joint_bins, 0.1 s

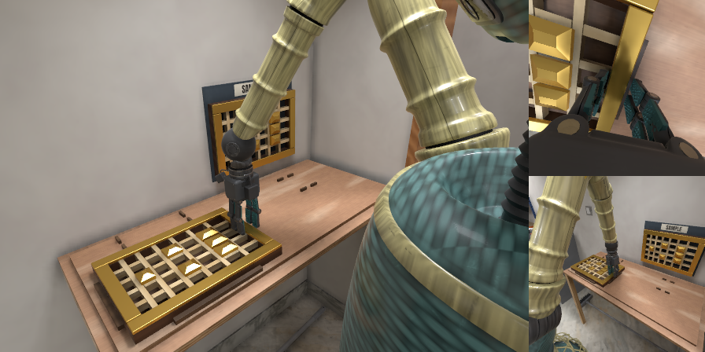R joints 153 9 4 125 -22 -31 32, 595 -236 55, 0 -1 -100, -23 -97 1, 39. Torso joints 512. Camera 96 336 533, 55 -73 -41, -81 -59 -3

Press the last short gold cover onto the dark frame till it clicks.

128 128 128 128 128 128 128 90 128
